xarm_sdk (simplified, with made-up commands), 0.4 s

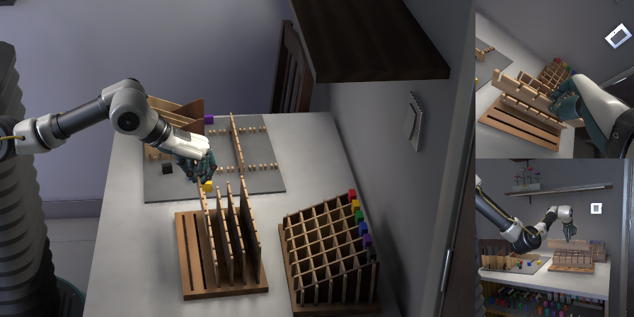R 597 -390 202, 14 4 -99, 99 3 14, 0, tips 15 40 124, 24 54 125, 5 55 125, -10 42 56, -22 42 51. Base. Camera 580 -1714 1067, 7 85 -53, 100 -8 -1
arm.set_servo_cartesian([596.8, -390.3, 201.7, 171.9, -2.2, 92.2])
arm.set_gripper_position(0)
arm.move_thumb(14.9, 39.7, 124.1)
arm.move_index(23.5, 54.0, 125.3)
arm.move_middle(5.5, 54.8, 125.4)
arm.move_ring(-9.9, 42.4, 55.9)
arm.move_little(-21.7, 41.6, 51.0)
base.move(0.0, 0.0, 0.0)

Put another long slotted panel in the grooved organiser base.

arm.set_servo_cartesian([596.9, -388.2, 203.5, 171.9, -1.7, 92.2])
arm.move_thumb(14.9, 55.7, 118.1)
arm.move_index(21.9, 46.9, 122.5)
arm.move_middle(5.2, 46.2, 121.3)
arm.move_ring(-10.0, 42.0, 56.3)
arm.move_little(-21.3, 41.6, 51.1)
base.move(2.1, -3.2, -1.6)
